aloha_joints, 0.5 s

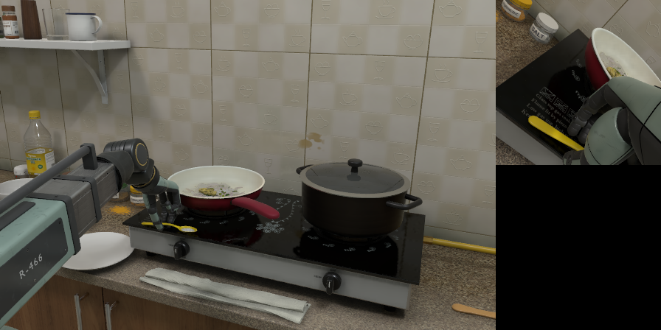R joints -55 96 61 61 -12 -57 9, 432 512 115, 11 -3 -99, 68 74 5, 18, tips 15 30 125, 24 63 125, 6 63 125, -10 40 66. Torso joints 596. Camera 231 -488 574, 37 88 -30, 92 -38 1
[-0.963, 1.679, 0.061, 0.061, -0.205, -1.001, 0.152, 0.19, 0.015, 0.030, 0.125, 0.024, 0.063, 0.125, 0.006, 0.063, 0.125, -0.010, 0.040, 0.066, 0.596]

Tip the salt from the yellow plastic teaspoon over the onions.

[-0.964, 1.678, 0.061, 0.061, -0.205, -1.001, 0.151, 0.06, 0.015, 0.038, 0.123, 0.024, 0.059, 0.125, 0.006, 0.058, 0.125, -0.010, 0.040, 0.064, 0.596]
